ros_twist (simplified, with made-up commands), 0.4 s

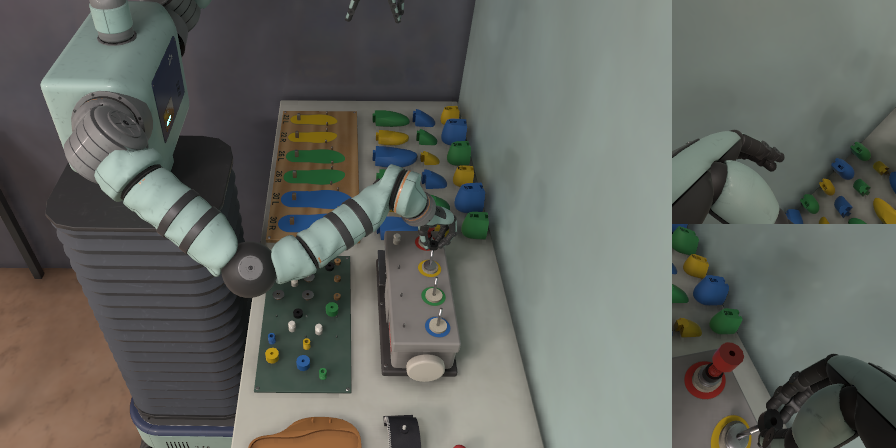R 596 -182 1032, 0 0 -100, 94 35 0, 14, tips 12 25 105, 20 51 106, 5 51 105. L 471 143 1347, 0 0 -100, -100 0 0, 81, tips 13 10 103, 18 -89 104, 3 -90 105. Base. Camera 411 -997 1873, -1 72 -70, 100 1 0

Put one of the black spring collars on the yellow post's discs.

right_twist: {linear: {x: 0.003, y: 0.000, z: -0.011}, angular: {x: 0.00, y: 0.00, z: 0.00}}
right_gripper: {position: 0.000}
right_thumb: {thumb_x: 0.000, thumb_y: 0.000, thumb_z: 0.000}
right_index: {index_x: 0.000, index_y: 0.000, index_z: 0.000}
right_middle: {middle_x: 0.000, middle_y: 0.000, middle_z: 0.000}
left_twist: {linear: {x: 0.000, y: 0.000, z: 0.000}, angular: {x: 0.00, y: 0.00, z: 0.00}}
left_gripper: {position: 0.081}
left_thumb: {thumb_x: 0.000, thumb_y: 0.000, thumb_z: 0.000}
left_index: {index_x: 0.000, index_y: 0.000, index_z: 0.000}
left_middle: {middle_x: 0.000, middle_y: 0.000, middle_z: 0.000}
cmd_vel: {linear: {x: 0.000, y: 0.000}, angular: {z: 0.000}}
